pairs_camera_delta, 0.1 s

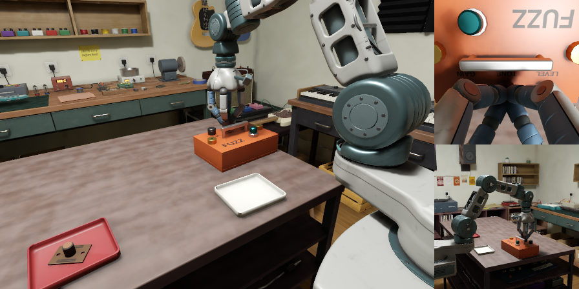R 28 -80 777, 2 91 41, -98 -5 17, 3, tips 0 -11 157, 11 0 158, 0 11 159, -12 0 157. Base. Camera 1222, -3 -91 -41

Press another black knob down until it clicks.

position x=+0 y=+12 z=+6 rotation rx=-0.6 ry=+0.3 rz=-0.5 grip=-3 thumb thumb_x=+0 thumb_y=+3 thumb_z=-1 index index_x=-6 index_y=+0 index_z=-3 middle middle_x=+0 middle_y=-8 middle_z=-4 ring ring_x=+5 ring_y=+0 ring_z=-3
